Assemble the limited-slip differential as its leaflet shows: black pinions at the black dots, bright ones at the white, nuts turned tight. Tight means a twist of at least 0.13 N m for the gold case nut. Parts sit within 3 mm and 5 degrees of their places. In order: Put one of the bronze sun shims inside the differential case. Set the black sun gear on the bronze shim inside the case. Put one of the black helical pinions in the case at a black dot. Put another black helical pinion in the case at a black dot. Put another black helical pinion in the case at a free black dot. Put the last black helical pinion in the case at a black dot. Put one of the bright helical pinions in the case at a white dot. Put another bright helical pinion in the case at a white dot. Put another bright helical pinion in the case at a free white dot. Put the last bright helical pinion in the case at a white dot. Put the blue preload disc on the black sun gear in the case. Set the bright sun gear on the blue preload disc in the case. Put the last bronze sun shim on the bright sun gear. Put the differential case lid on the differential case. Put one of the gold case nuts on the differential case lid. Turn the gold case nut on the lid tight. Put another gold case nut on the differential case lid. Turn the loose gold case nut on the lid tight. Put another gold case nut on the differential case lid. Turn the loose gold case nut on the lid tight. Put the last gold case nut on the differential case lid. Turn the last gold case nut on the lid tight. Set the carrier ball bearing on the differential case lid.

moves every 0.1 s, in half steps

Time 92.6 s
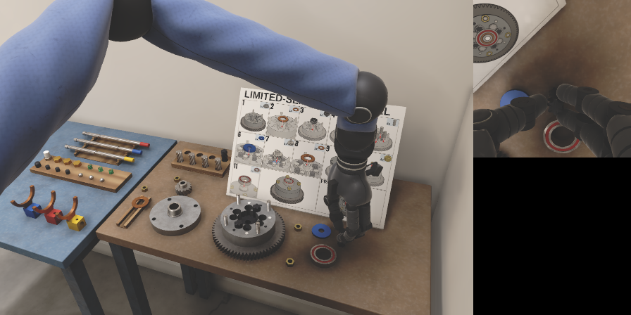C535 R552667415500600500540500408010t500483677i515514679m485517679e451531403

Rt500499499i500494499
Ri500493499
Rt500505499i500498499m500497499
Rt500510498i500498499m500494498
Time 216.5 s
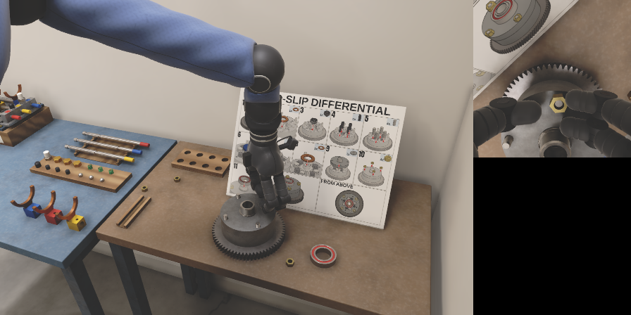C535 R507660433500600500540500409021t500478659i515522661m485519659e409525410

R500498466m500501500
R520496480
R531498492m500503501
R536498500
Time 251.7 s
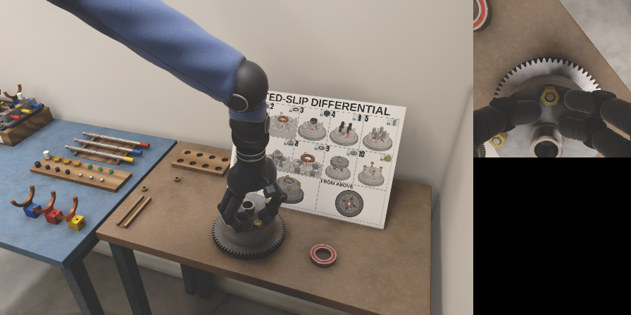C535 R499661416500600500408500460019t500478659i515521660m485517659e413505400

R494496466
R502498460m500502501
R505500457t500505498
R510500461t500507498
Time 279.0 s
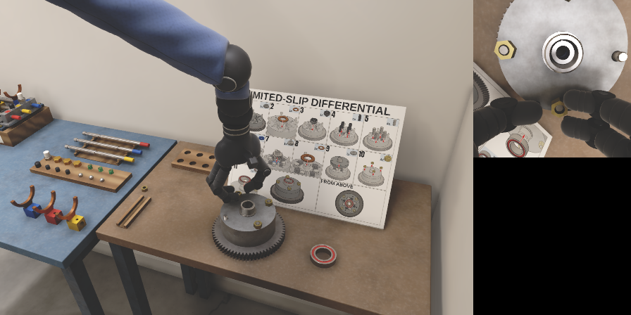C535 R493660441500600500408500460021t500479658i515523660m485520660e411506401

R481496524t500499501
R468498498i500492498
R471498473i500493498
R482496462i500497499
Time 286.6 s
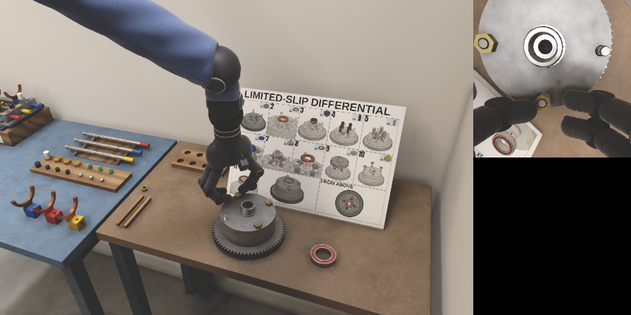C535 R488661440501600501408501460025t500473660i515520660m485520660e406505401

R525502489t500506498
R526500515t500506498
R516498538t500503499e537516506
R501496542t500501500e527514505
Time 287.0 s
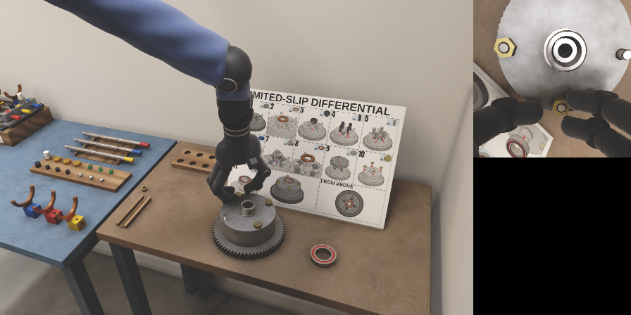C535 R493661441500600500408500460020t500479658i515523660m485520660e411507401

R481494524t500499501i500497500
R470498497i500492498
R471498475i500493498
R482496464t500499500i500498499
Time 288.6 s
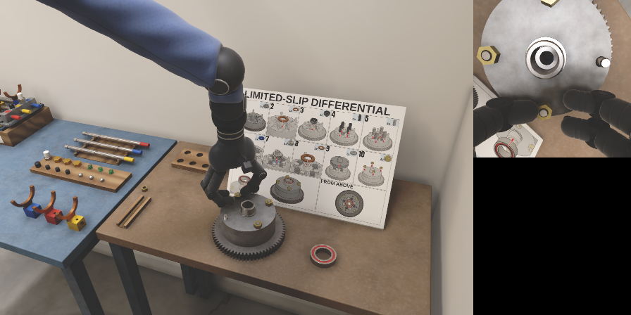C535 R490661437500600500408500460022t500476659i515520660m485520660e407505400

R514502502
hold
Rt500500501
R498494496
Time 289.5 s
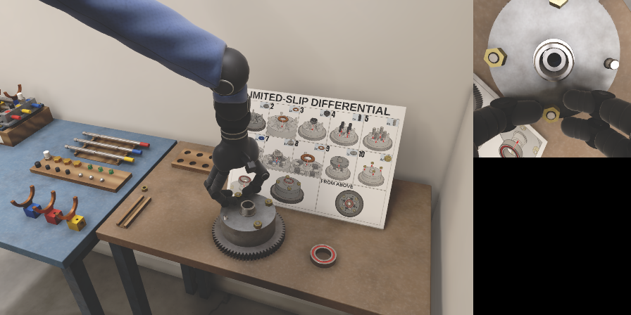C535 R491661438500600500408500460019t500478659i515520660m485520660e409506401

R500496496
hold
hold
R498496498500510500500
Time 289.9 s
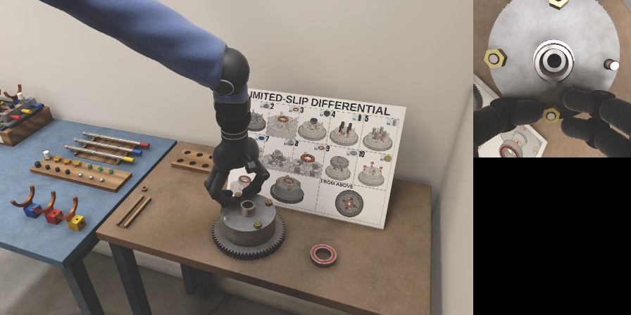C535 R491661438500600500408500461020t500478659i515520660m485520660e409506401

R498498498500518500500
R498498496500522500500e522496498
R498498496500520500500
R498496496500514500500
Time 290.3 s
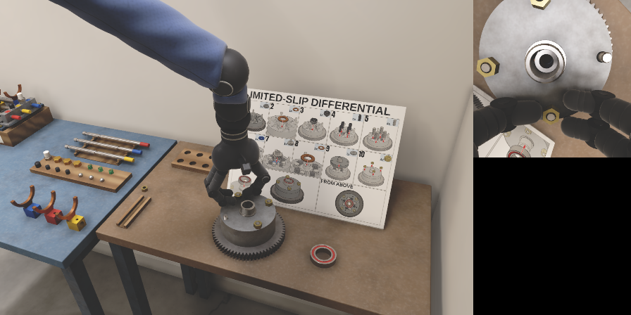C535 R491661438500600500404500473020t500478659i515520660m485520660e411504400

hold
hold
R498496500
hold
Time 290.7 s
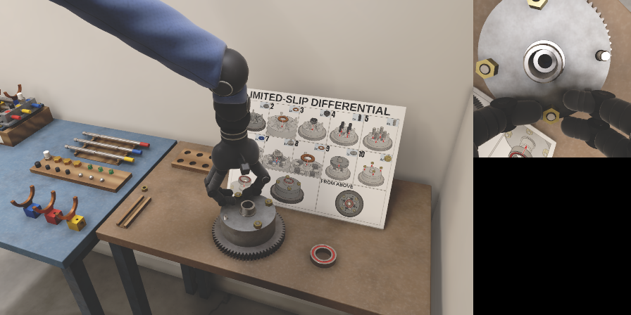C535 R491661438500600500403500476020t500478659i515520660m485520660e411504400

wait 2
Rt500505500i500495500m500495500
hold
Rm500495500
Rt500499500i500495500m500495500
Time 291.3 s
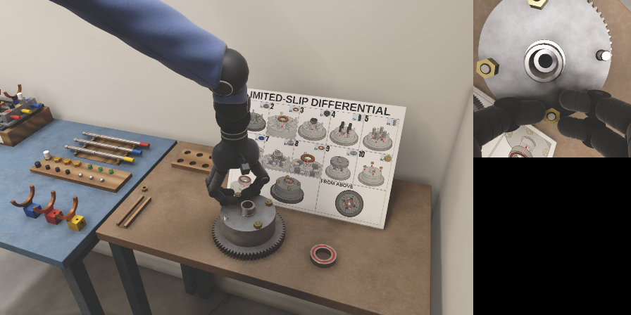C535 R491661438500600500403500476012t500482659i515516660m485516660e411504400

R498496498i500495500m500501500
Ri500495500m500501500
Ri500495500
Ri500495500
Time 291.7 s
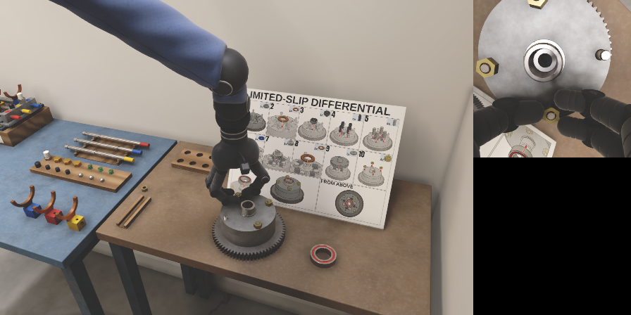C535 R491661438500600500403500476011t500480659i515511660m485517660e411504400

Rt500504498i500498499m500497499
Rt500511495i500494496m500491496
Rt500517491i500490493m500485493
Rt500517490i500489493m500485492
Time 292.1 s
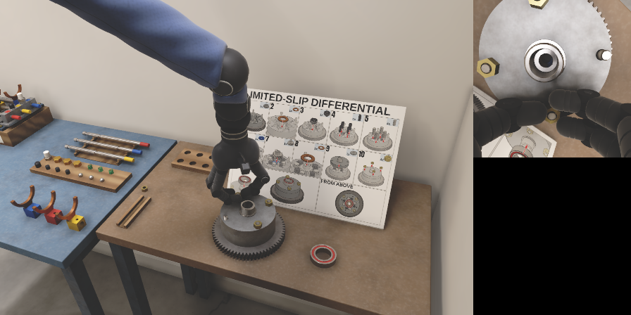C535 R491661438500600500403500476004t500484658i515504657m485516660e411504400

Rt500517490i500491495m500483491
Rt500517489i500495498m500482490
Rt500518489m500481490
Ri500496499
R496498496502502500500
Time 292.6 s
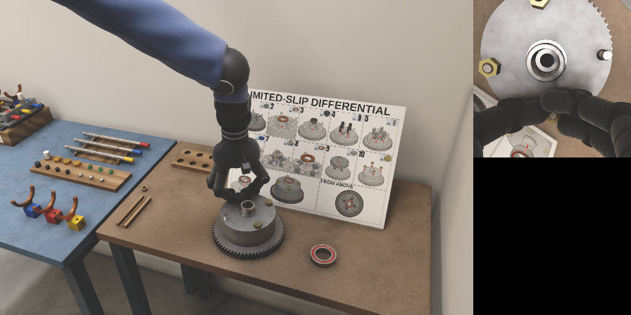C535 R491661438500600500403500476000t500485658i515498654m485517661e412504399

R496498496502508500500
R496498496500518500500
R494498497500528500500
R494498497500534500500
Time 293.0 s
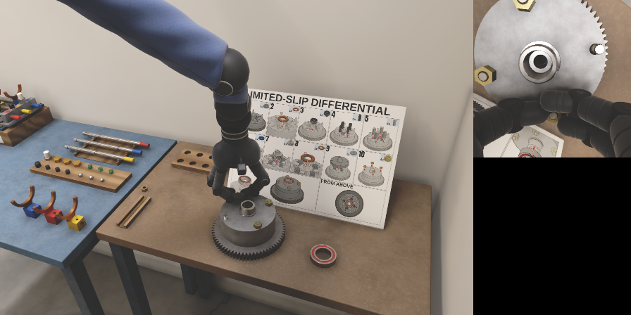C535 R491661438500600501400500491000t500485659i515498655m485517661e413502399

R492498497500536500500t500518489i500495498m500479489
R492498497500538500500
R492498499500538500500
R492498499500538500500
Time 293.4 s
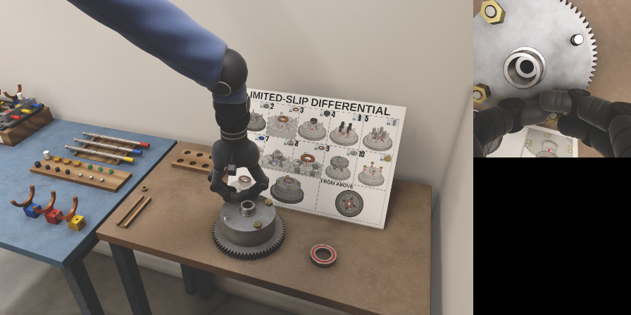C535 R491661438500600500402500517000t500485659i515497655m485516662e415500397

R492500499500536500500
R492500499500534500500
R492500499500530500500
R494500501500522500500
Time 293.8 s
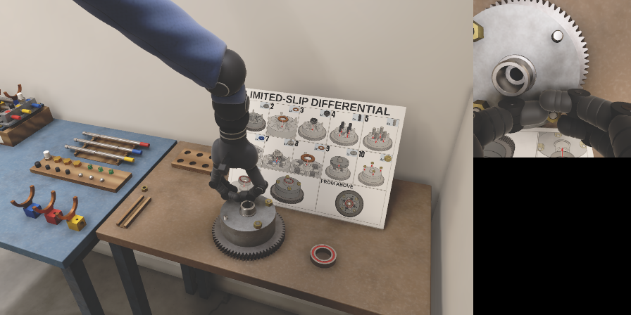C535 R491661438500600500407500537000t500485659i515497655m485516662e417498395

hold
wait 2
R494496499t500510494i500498498m500488494
R494492499t500499500i500499500m500499500
R494484499t500498500i500502500m500501500
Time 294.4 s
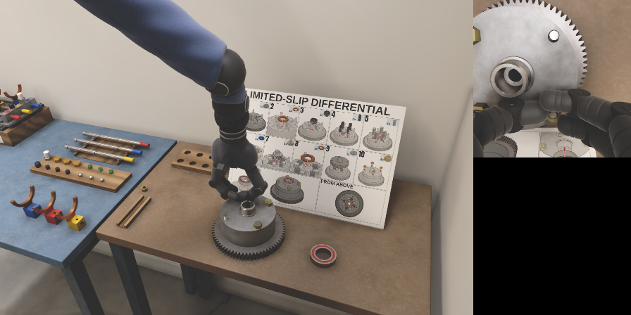C535 R490661438500600500409500541000t500485659i515497656m485516662e418497395

R490476501500498500500t500497500i500503500m500503500
R467476512500478500500t500495499i500511501m500507499e480498500
R441482527500458500500t500490500i500523503m500511499e455508509
R412500542500452498500t500493500i500520504m500506499e436524519
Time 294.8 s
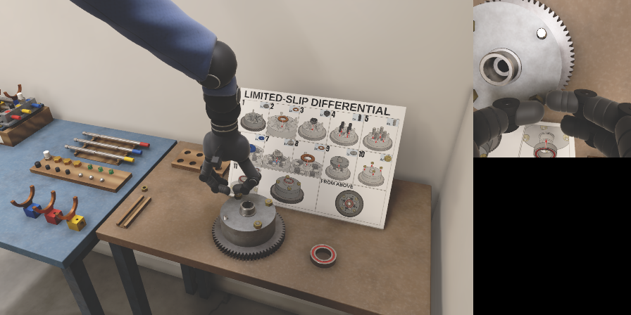C535 R484657441500600500404500527013t500479659i515507657m485522661e412495394

R391518554500452498500t500496500i500516503m500502499
R382530557500450500500i500508502
R380530558500448500500
R382530558500444500500
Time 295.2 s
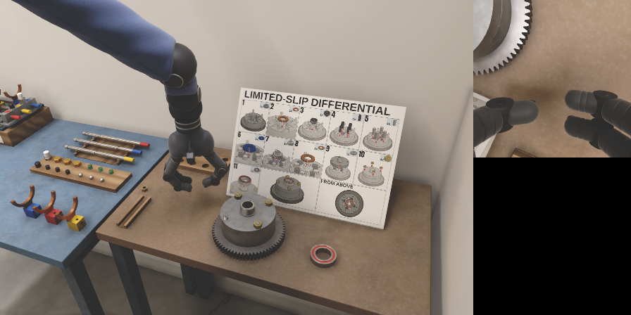C535 R461662453500600500400500491026t500475659i515522660m485524660e393502398

R382528558500444500500e396574528
R382528560502444502500e369610533
R380530558502446502500e368620527
R391528550500450500500
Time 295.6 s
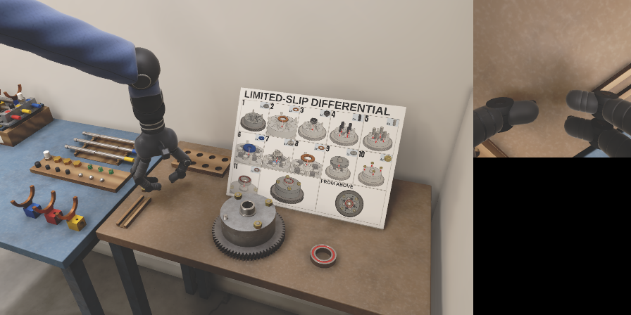C535 R436669466500600500412500452026t500475659i515523660m485524660e367520403

R408524543500456500500
R437514531502468502500
R460508519502480502500
R479502508
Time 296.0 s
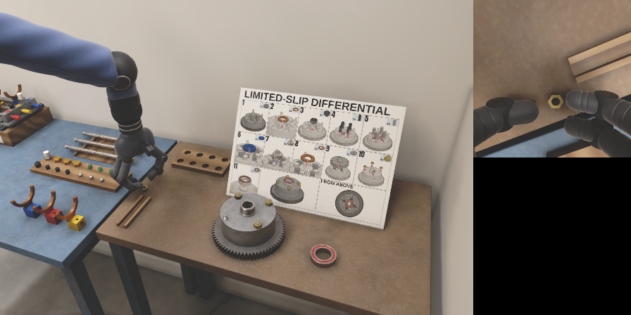C535 R422673473500600500426500432026t500475659i515523660m485524660e357528403

hold
hold
hold
R500510498
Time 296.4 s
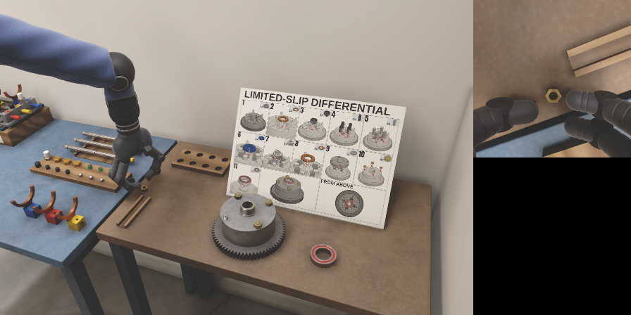C535 R421674474500600500427500432026t500475659i515523660m485524660e357528403

R500522498500498500500
R500526498
R500520498
R498510496
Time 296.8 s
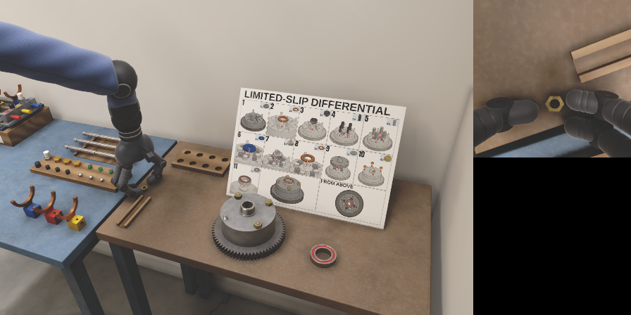C535 R421680474500600500428500431026t500475659i515523660m485524660e357532404

R498502496
hold
hold
Rt500507500i500495500m500495500
hold
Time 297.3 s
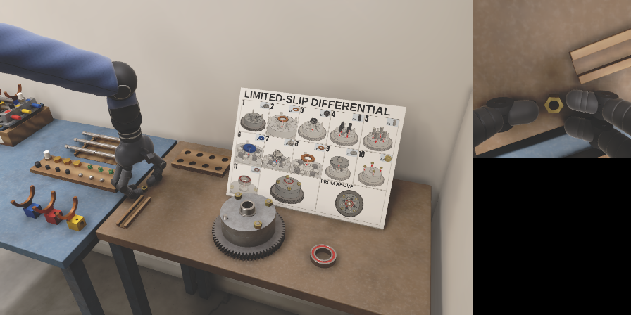C535 R421680474500600500428500431026t500475659i515523660m485524660e357532404

Ri500495500m500495500
Rt500503500i500495500m500495500
Rt500502500i500495500m500495500
Rt500503500i500495500m500495500
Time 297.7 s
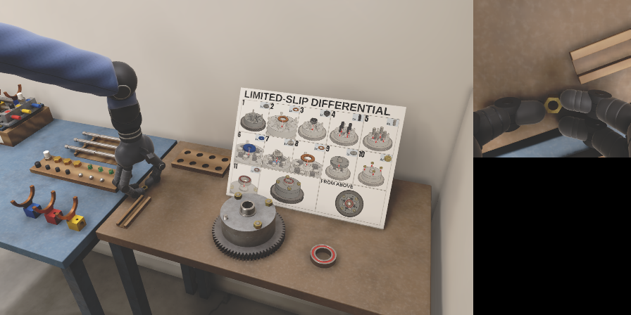C535 R421680474500600500428500431012t500482659i515516660m485517660e357532404

R500498498t500498500i500501500m500495500
Rt500498499m500495499
R500500496i500501499m500495499
Rm500495500
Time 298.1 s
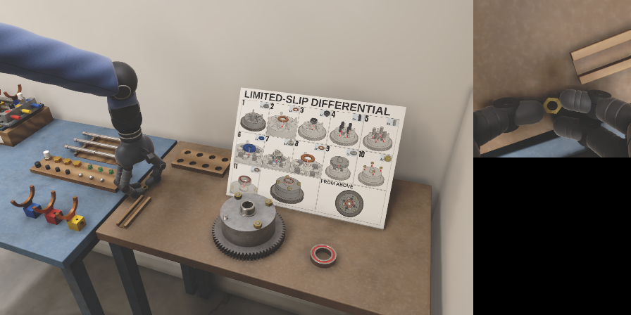C535 R421680474500600500428500431011t500481659i515517660m485512660e357532404

R498498498m500495500
R498498498t500503500i500499500m500500499
Rt500505499i500497499m500500499
hold
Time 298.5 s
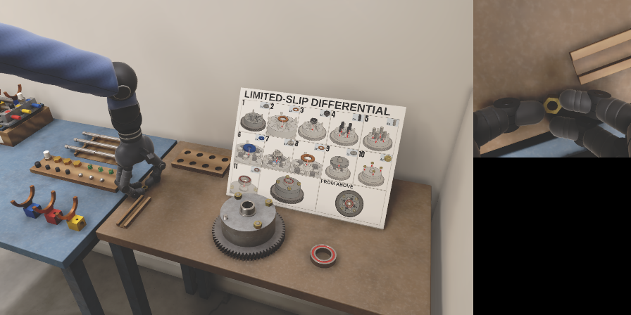C535 R421680474500600500428500431008t500482658i515516660m485509659e357532404

R500500498
Rm500499500
R498498498
hold
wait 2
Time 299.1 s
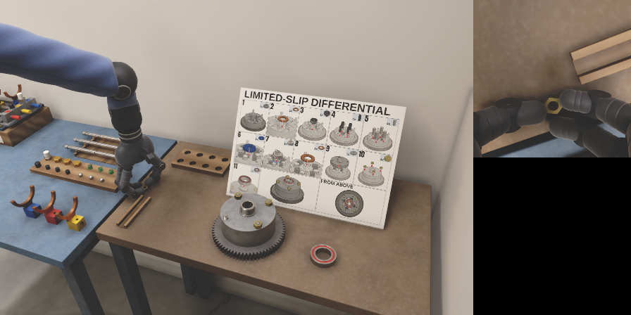C535 R421680474500600500428500431007t500483658i515517660m485508659e357532404

R500490496500498500500
R502480496500490500500
R513464487502470500500
R527452473502448500500t500503499i500496499
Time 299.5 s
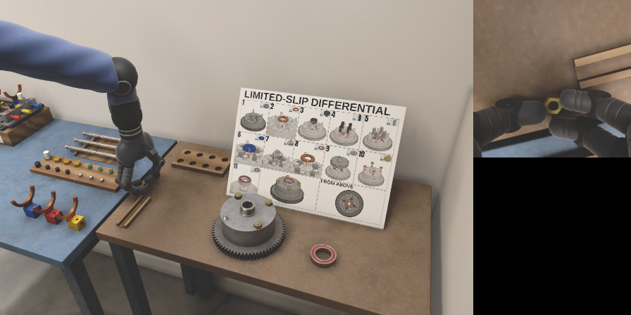C535 R423676472500600501438501421007t500483658i515517660m485508659e356531403

R551448452500438500500
R575452433498436500500
R588460422500432500500e519502508
R592466419500426500500e523506511
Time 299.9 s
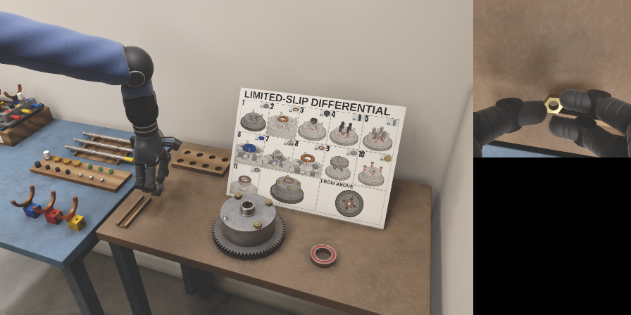C535 R436667461500600501476501403006t500483659i515517660m485508659e356530403

R589468418500424498500e530512515
R589468418498424498500e534514516
R588468420498424498500i500495498m500499500e540514518
R590466420498424498500
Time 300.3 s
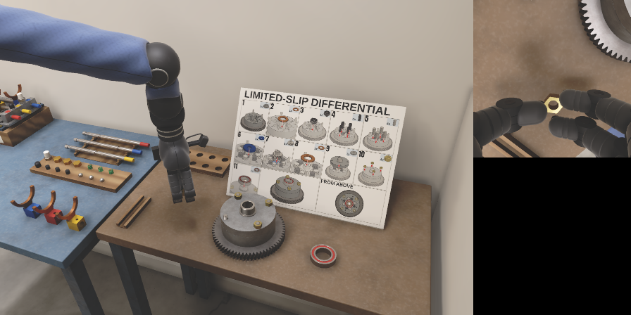C535 R457660442500600501537501407006t500483659i515516660m485507659e361531405

R591466417500424498500
R590468420500424500500
R584470424498430500500e572486514
R575472431498436498500e575468506
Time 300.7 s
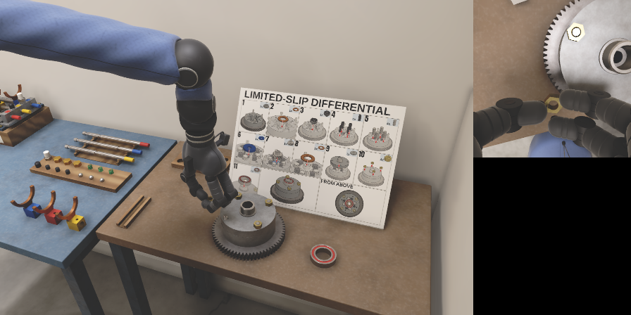C535 R475655426499600501578501438006t500483659i515516660m485507659e373531408

R556476445500450498500e557478504
R536482464500466498500e535500506
R518490480498482498500e521508506
hold
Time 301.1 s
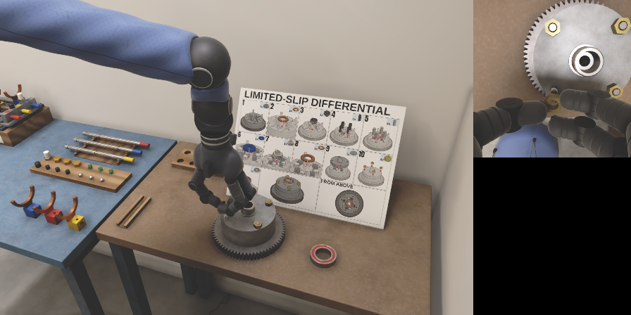C535 R482652420500600500590501456006t500483659i515516660m485507659e380527409

R502496498500498500500
R500496498
hold
hold
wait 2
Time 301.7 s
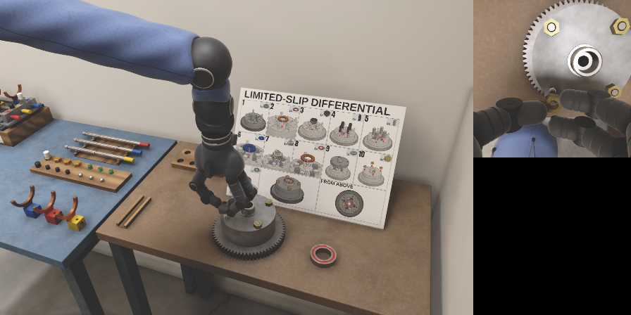C535 R483652419500600500590501457006t500483659i515516660m485507659e381527409

R498496498
hold
hold
R498500498
R498510496
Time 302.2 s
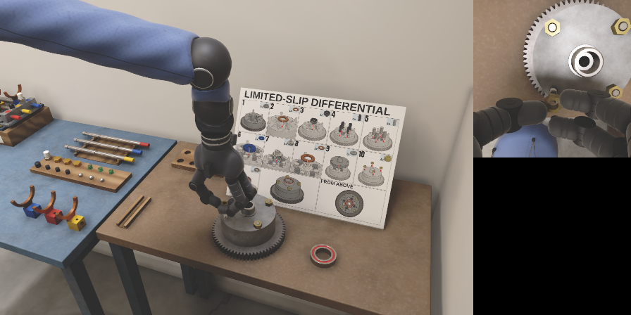C535 R483652420500600500590501457006t500483659i515516660m485507659e380527409

R495520494
R495526494500500498500
R498524496
R498514498
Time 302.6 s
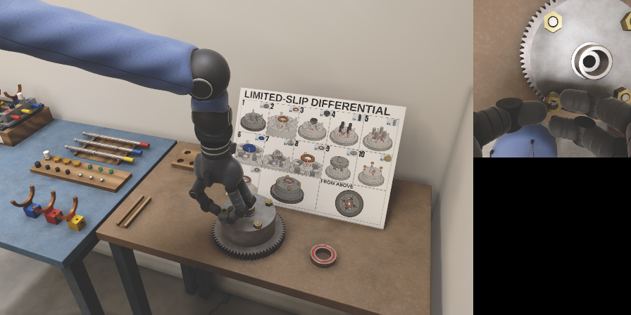C535 R482658419500600500590500457006t500483659i515516660m485507659e380532410

hold
hold
R498496496
hold
hold
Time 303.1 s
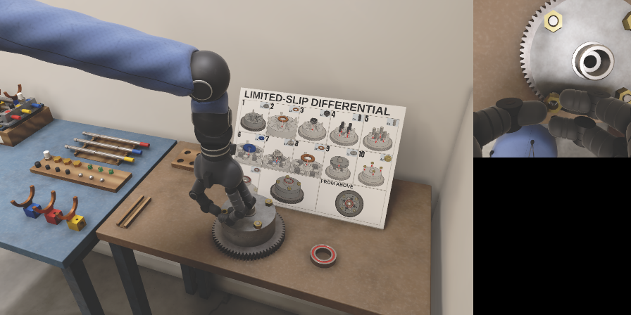C535 R482658419500600500590500457006t500483659i515516660m485507659e380532410

R500500498
R500504498
R500506498500500502500
R498506496
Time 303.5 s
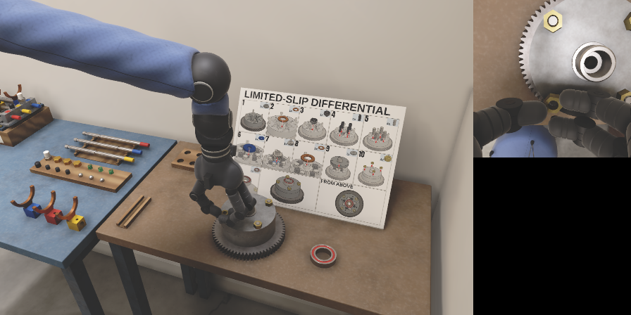C535 R482660419500600500590500457006t500483659i515516660m485507659e381533411

R498506496
R498496498
hold
hold
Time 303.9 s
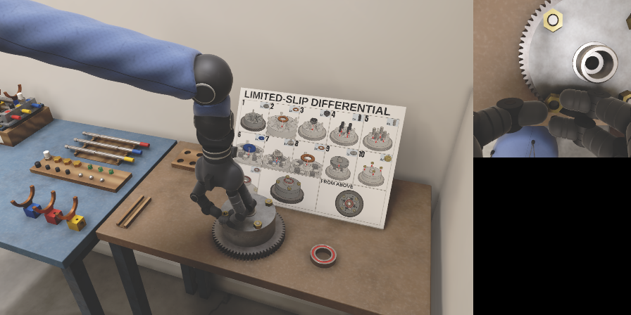C535 R482660419499600500590501456005t500484658i515517661m485507659e381533411

Rt500501500
Ri500494497
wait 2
R496494498500514498500
R496496498500534498500
R494496501500560498500
